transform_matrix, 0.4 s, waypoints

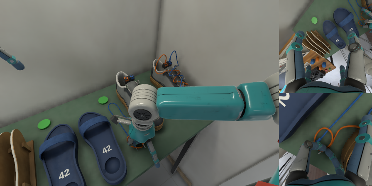R 317 -181 9, 5 0 -100, -7 -100 -1, 1, tips 0 -6 112, 96 0 108, 0 8 113, -96 0 108. L 479 88 312, 0 0 -100, 0 -100 0, 126, tips 0 73 123, 73 0 123, 0 -73 123, -73 0 123. Base. Head -36 44. Camera 142 -48 463, 58 -42 -70, -59 -81 0
right matrix: 0.996 -0.072 0.049 0.317 -0.073 -0.997 0.002 -0.181 0.049 -0.006 -0.999 0.009; gripper: 0.001; thumb: 0.000 -0.006 0.112; index: 0.096 0.000 0.108; middle: 0.000 0.008 0.113; ring: -0.096 0.000 0.108
left matrix: 1.000 0.000 -0.002 0.479 0.000 -1.000 0.000 0.088 -0.002 0.000 -1.000 0.312; gripper: 0.126; thumb: 0.000 0.073 0.123; index: 0.073 0.000 0.123; middle: 0.000 -0.073 0.123; ring: -0.073 0.000 0.123
base: 0.000 0.000 0.000
head: -0.629 0.775

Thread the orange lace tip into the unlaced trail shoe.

right matrix: 0.996 -0.073 0.049 0.316 -0.073 -0.997 0.002 -0.182 0.049 -0.006 -0.999 0.014; gripper: 0.000; thumb: 0.000 -0.003 0.108; index: 0.089 0.000 0.114; middle: 0.000 0.002 0.107; ring: -0.089 0.000 0.114
left matrix: 1.000 0.000 -0.001 0.479 0.000 -1.000 0.000 0.088 -0.001 0.000 -1.000 0.312
